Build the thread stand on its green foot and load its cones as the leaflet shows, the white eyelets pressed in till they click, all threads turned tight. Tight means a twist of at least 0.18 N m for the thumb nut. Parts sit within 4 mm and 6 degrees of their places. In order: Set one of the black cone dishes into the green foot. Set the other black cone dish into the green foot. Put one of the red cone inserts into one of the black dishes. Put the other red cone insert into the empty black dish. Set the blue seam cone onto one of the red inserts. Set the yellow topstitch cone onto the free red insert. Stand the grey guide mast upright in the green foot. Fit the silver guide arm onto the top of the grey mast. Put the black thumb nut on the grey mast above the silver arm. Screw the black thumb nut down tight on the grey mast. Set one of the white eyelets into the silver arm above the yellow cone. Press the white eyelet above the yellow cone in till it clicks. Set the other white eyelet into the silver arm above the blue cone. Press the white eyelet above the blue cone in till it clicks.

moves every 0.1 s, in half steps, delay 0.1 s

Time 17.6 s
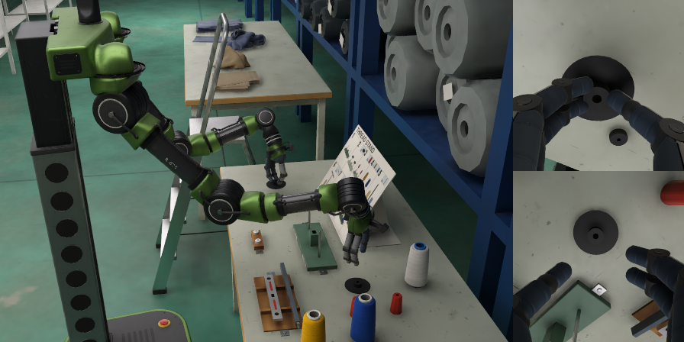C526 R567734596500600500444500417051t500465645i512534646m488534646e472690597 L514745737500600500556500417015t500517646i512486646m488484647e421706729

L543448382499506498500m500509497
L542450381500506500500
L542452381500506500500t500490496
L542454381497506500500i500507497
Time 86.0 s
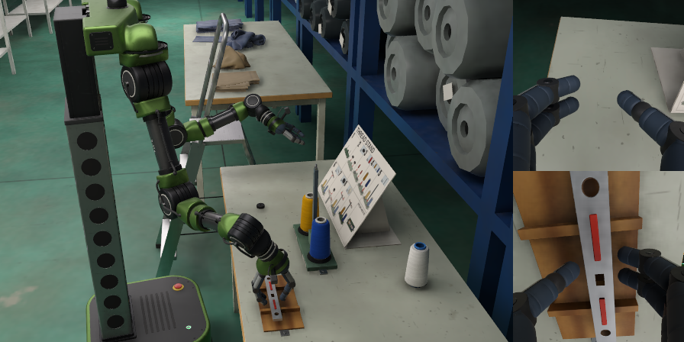C526 R506756576501600500401501489034t500474645i512526646m488525647e434712641 L539726789582557504505500400035t500527646i512474646m488474647e411714782

Rt500505500i500495500m500495500
Rt500505500i500495500m500495500
Rt500505500i500495500m500495500
Rt500501500i500499500m500499500
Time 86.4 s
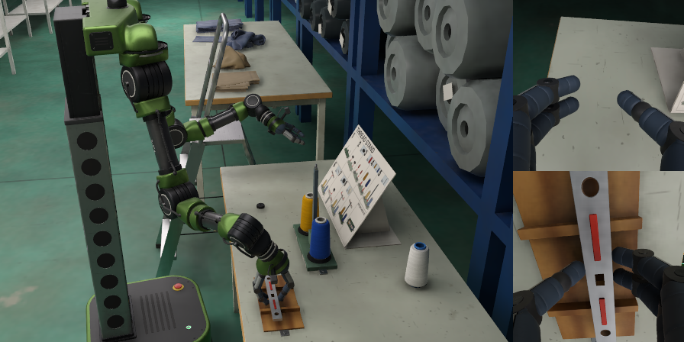C526 R506756576501600500401501489023t500480646i512520647m488520647e434712641 L539726789582557504505500400035t500527646i512474646m488474647e411714782

R500496503t500507497i500495498m500494498
R509482511t500515494i500489496m500488496
R521468524t500521491i500484494m500483494
R534464539
R541470549i500483494m500483494
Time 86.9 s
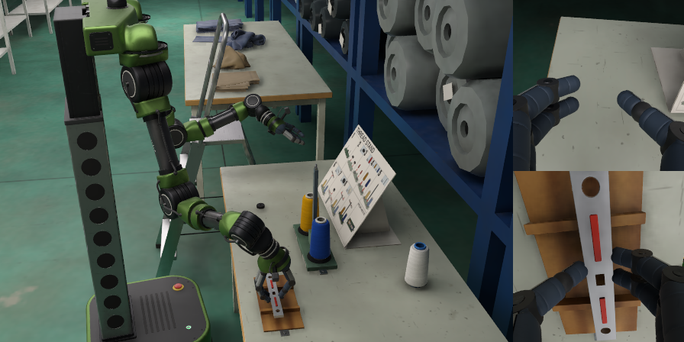C526 R507754578501600500401501489020t500482645i512519646m488519647e435712641 L539726789582557504505500400035t500527646i512474646m488474647e411714782

R530482540
hold
hold
hold
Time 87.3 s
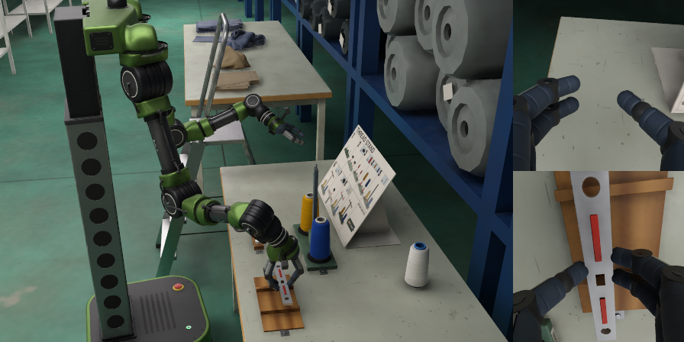C526 R513750585501600500401501489020t500482645i512519646m488519647e436712643 L539726789582557504505499400035t500527646i512474646m488474647e411714782

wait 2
R498496501 L498496501
R498490501e502492499 L498490501e501492502
R498480501e502482499 L498480501e501482502
R497468500e502470499 L497470503e500470500
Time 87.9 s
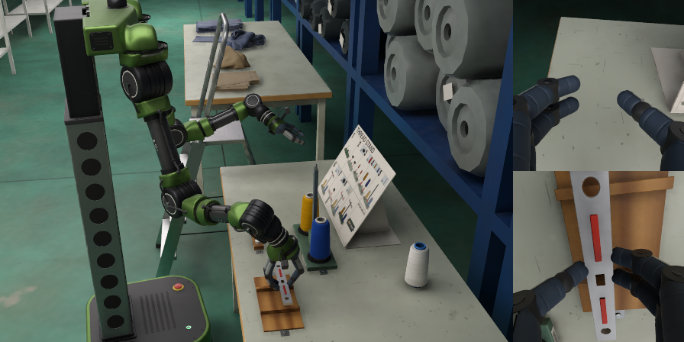C526 R513750585501600500401501489020t500482645i512519646m488519647e436712643 L539726789582557504505499400035t500527646i512474646m488474647e411713782

R497458500e502460499 L496460501e500460500
R497448500e502452499 L496452501e501452502
R498440501e502448499 L497442500e503448500
R498434501e503446497 L498436501e504446502
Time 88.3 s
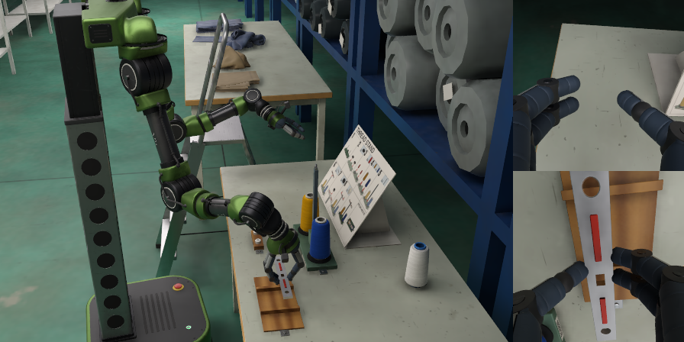C526 R513743584501600500401501489020t500482645i512519646m488519647e436706643 L539719789582557504505500400035t500527646i512474646m488474647e411707782

R498436501e503446497 L498438501e504446502
R498442501e502448499 L498444501e503448500
R498446501e502450499 L497448503e503450500
R498450501e500450500 L497452503e501450502
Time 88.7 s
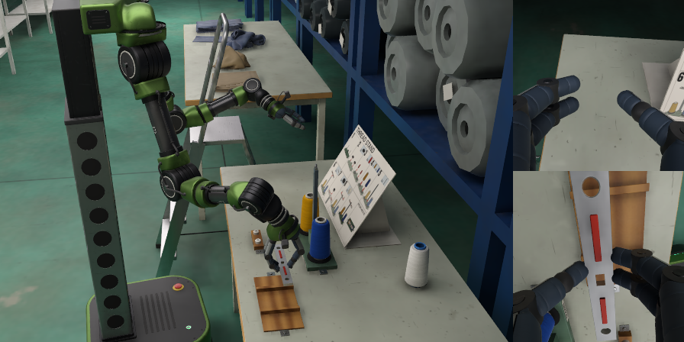C526 R513732584501600500401501489020t500482645i512519646m488519647e437696643 L539708789582557504505500400035t500527646i512474646m488474647e411698782

R498448501e500450500 L497450503e501450502
R496450501e500450500 L497452500e500450500
R496448501e500450500 L497448500e503450500
R496448501e502450499 L497448500e503450500
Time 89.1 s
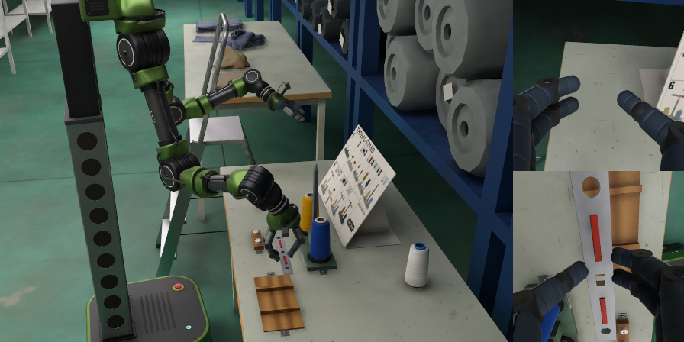C526 R513724584501600500401501489020t500482645i512519646m488519647e437687643 L539700789582557504505500400035t500527646i512474646m488474647e411689782

R498448501e502450499 L498450501e503450500
R498450501e502450499 L497452503e501450502
R498448501m500482493e502450499 L497450503e501450502
R498448501e502450499 L497450503e501450502
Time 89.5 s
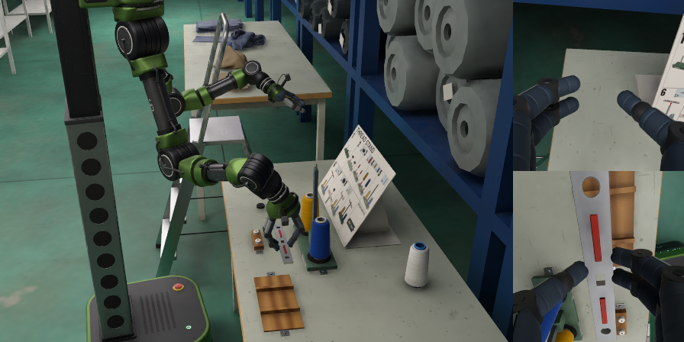C526 R513715584501600500401501489020t500482645i512519646m488519647e437679643 L539691789582557504505500400035t500527646i512474646m488474647e411680782

R498448501e502450499 L498450501e503450500
R497448503e502450499 L498450501e503450500
R497446503e502450499 L497448500e503450500
R496448501e500450500 L496450501e500450500
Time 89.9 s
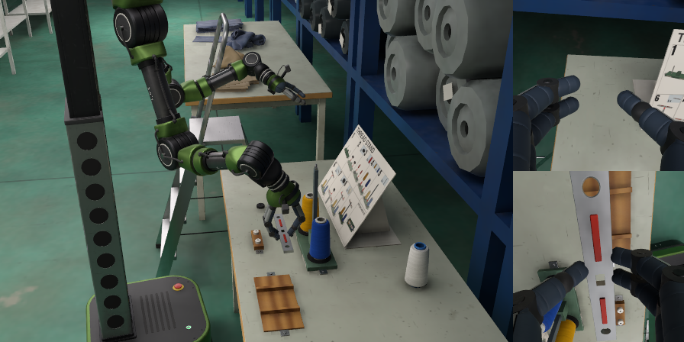C526 R513706584501600500401501489020t500482645i512519646m488519647e437670643 L539682789582557504505500400035t500527646i512474646m488474647e411671782

R497446500e502448499 L496448501e501450502
R497448500e502448499 L497448503e501448502
R498446501e502448499 L498448501e503448500
R497448503e500448500 L498450501e503448500
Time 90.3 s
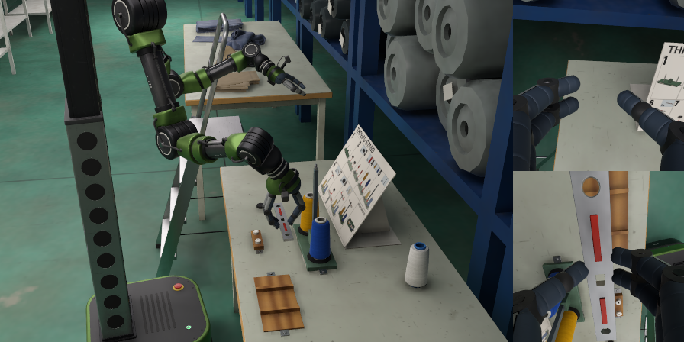C526 R513697584501600500401501489020t500482645i512519646m488519647e437661643 L539673789582557504505500400035t500527646i512474646m488474647e411663782

R497446503e502448499 L498448501e503448500
R497446503e502448499 L496448501e501448502
R498448501e502448499 L496450501e500448500
R497456500e500448500 L496456501e500448500
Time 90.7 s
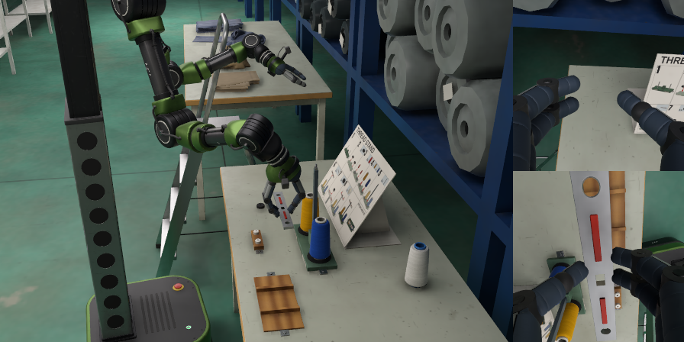C526 R513688584501600500401501489020t500482645i512519646m488519647e437652643 L539664789582557504505500400035t500527646i512474646m488474647e411653782

R497464500e500456500 L497464503e500454500
R496474501e500470500 L497476503e500468500
L497486503
hold
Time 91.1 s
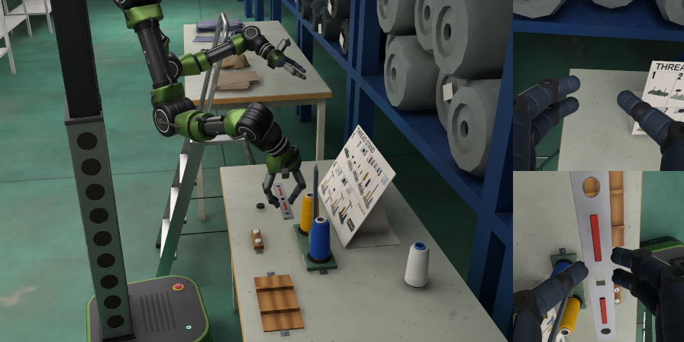C526 R513682584501600500401501489020t500482645i512519646m488519647e436644643 L539658789582557504505500400035t500527646i512474646m488474647e411645782

hold
R514486528
R530478556t500518493
R545476585500502500500
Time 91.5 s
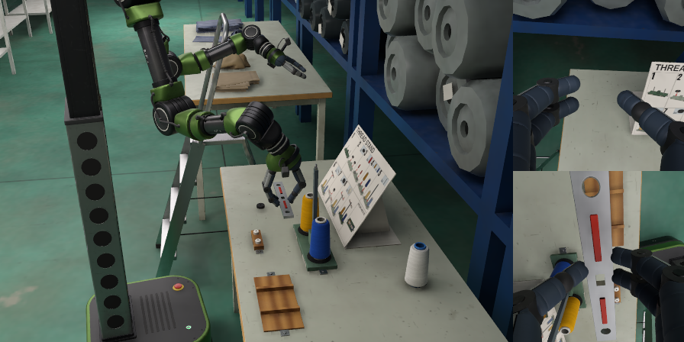C526 R514681585501600500401501489020t500482645i512519646m488519647e436644644 L539657789582557504505500400035t500527646i512474646m488474647e411645782

R551478601
R557482610501502502500
R558484612
R554486613 L497498500
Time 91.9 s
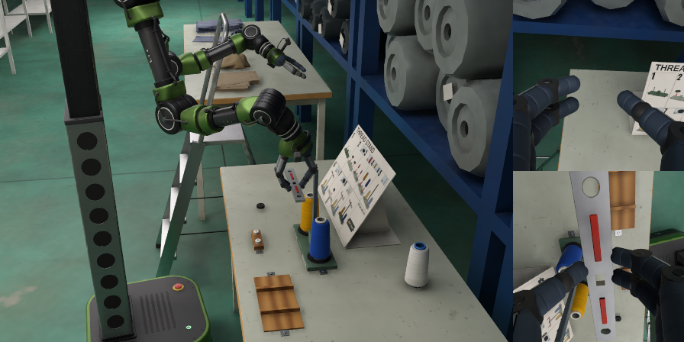C526 R523678601500600500401500490020t500482645i512519646m488519647e438644649 L539657790582557504505500400035t500527646i512474646m488474647e411645782

R552488614
R549492617500502500500
R545496618
R540502619
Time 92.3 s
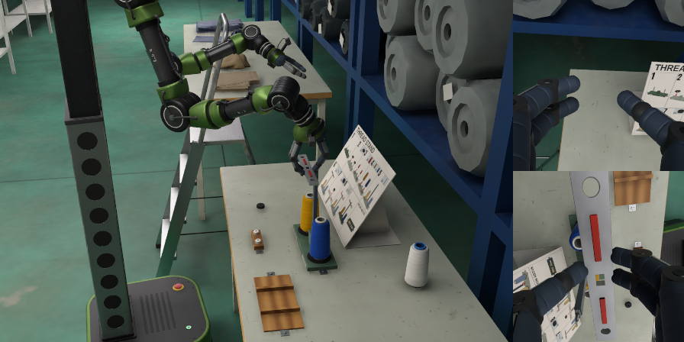C526 R533676621500600500400500490020t500482645i512519646m488519646e441645655 L539657789582557504505500400035t500527646i512474646m488474647e411645782

R535510616
R523528597
R512542572
R503534540
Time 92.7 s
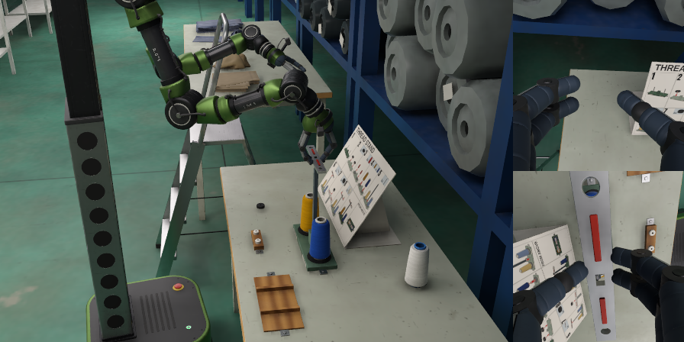C526 R540678641499600500400499491020t500482645i512519646m488519646e442645660 L539657790582557504505499400035t500527646i512474646m488474647e411645782

hold
R498502504
hold
hold
